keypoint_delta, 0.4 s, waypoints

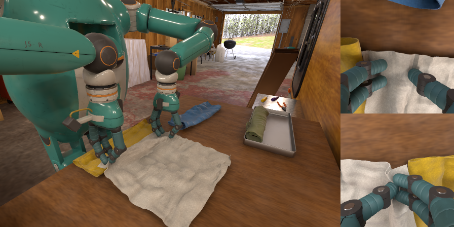R -135 277 354, -1 100 0, -84 -1 54, 0, tips 0 -6 145, 12 3 146, -12 4 146. L -6 318 543, 0 100 -1, 85 0 -53, 26, tips 0 22 146, 12 -21 146, -12 -21 146. Base. Camera 1138, 1 41 91, 100 -3 0

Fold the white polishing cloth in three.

R499500501501500499501500499t500529480i500479487m500479487 L500506500504501497496501502t500500500i500500500m500499499 B500500500
